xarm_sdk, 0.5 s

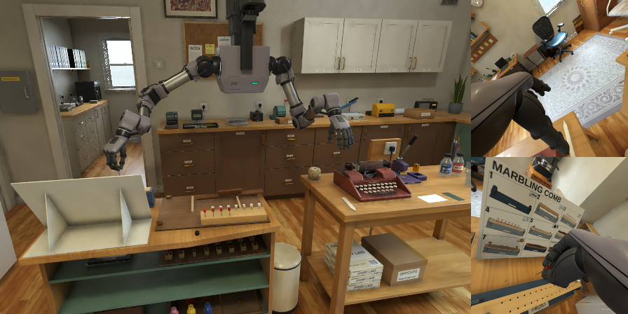R 415 -661 1062, 0 0 -100, 77 -64 0, 4, tips 15 36 124, 21 55 125, 5 55 125, -12 42 56, -28 39 51. L 488 350 1125, 0 0 -100, -100 0 0, 96, tips 15 12 123, 26 -105 124, 5 -106 125, -16 -106 122, -40 -102 103. Base. Camera 1676 -406 1478, -93 20 -30, 21 98 -1
right.set_servo_cartesian([414.9, -660.7, 1062.4, 179.9, -0.2, 50.6])
right.set_gripper_position(32)
right.move_thumb(14.8, 36.4, 123.9)
right.move_index(21.1, 54.9, 125.3)
right.move_middle(5.0, 55.2, 124.7)
right.move_ring(-11.7, 42.5, 55.8)
right.move_little(-27.6, 39.4, 51.2)
left.set_servo_cartesian([488.2, 349.9, 1125.3, 179.9, 0.0, -90.0])
left.set_gripper_position(850)
left.move_thumb(15.0, 12.0, 123.1)
left.move_index(25.9, -105.4, 124.4)
left.move_middle(5.0, -106.2, 125.3)
left.move_ring(-16.1, -106.4, 121.7)
left.move_little(-39.7, -102.0, 103.2)
base.move(0.0, 0.0, 0.0)

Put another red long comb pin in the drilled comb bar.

right.set_servo_cartesian([414.8, -660.4, 1062.3, 179.9, 0.0, 50.5])
right.set_gripper_position(0)
right.move_thumb(16.6, 47.9, 120.1)
right.move_index(20.1, 48.1, 123.3)
right.move_middle(5.0, 50.5, 121.9)
right.move_ring(-11.5, 41.7, 56.2)
right.move_little(-27.3, 39.5, 51.2)
left.set_servo_cartesian([488.1, 350.3, 1125.5, 180.1, -0.1, -90.0])
base.move(2.8, -6.4, -1.7)
